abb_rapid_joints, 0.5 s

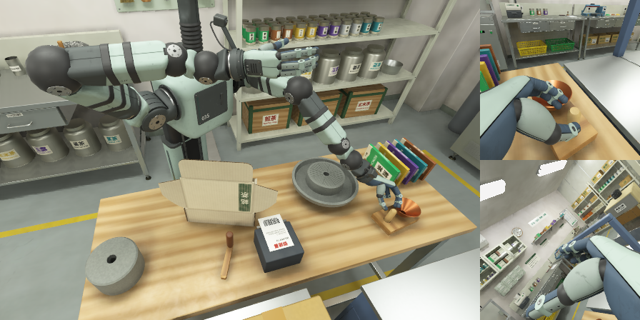R joints 161 44 58 128 17 32 59, 457 -19 578, 32 93 17, 94 -33 6, 81, tips 13 -10 103, 18 89 104, 3 90 105, -11 90 102. L joints 103 -9 -14 61 8 11 88, 761 223 86, 65 -39 -65, -51 -86 0, 32, tips 13 -18 104, 20 -62 105, 5 -63 105, -9 -34 55. Torso joints 709. Base. Camera 738 -478 747, -51 52 -68, 71 70 0
T_ROB_R: MoveAbsJ [161.4,43.9,58.1,127.8,17.0,32.4,58.7], vmax, fine, tool0;
T_ROB_R: g_MoveTo 80.6;
T_ROB_R: Set_thumb [12.6,-10.4,103.3];
T_ROB_R: Set_index [17.7,89.0,104.3];
T_ROB_R: Set_middle [3.3,89.6,105.3];
T_ROB_R: Set_ring [-10.5,89.9,102.2];
T_ROB_L: MoveAbsJ [103.0,-9.4,-14.3,60.7,7.9,11.3,88.5], vmax, fine, tool0;
T_ROB_L: g_MoveTo 31.8;
T_ROB_L: Set_thumb [13.1,-18.5,104.2];
T_ROB_L: Set_index [19.7,-62.4,105.0];
T_ROB_L: Set_middle [5.1,-63.4,104.6];
T_ROB_L: Set_ring [-8.7,-34.0,55.1];
Set_torso [708.6];
Set_base [0.0,0.0,0.0];

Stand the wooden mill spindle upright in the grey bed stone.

T_ROB_L: MoveAbsJ [97.1,-8.7,-14.1,51.6,9.4,8.2,88.1], vmax, fine, tool0;
T_ROB_L: g_MoveTo 33.2;
T_ROB_L: Set_thumb [12.4,-16.6,104.7];
T_ROB_L: Set_index [19.7,-62.5,105.7];
T_ROB_L: Set_middle [5.1,-62.6,105.3];
T_ROB_L: Set_ring [-8.4,-34.0,55.6];
Set_base [-0.1,0.0,0.0];
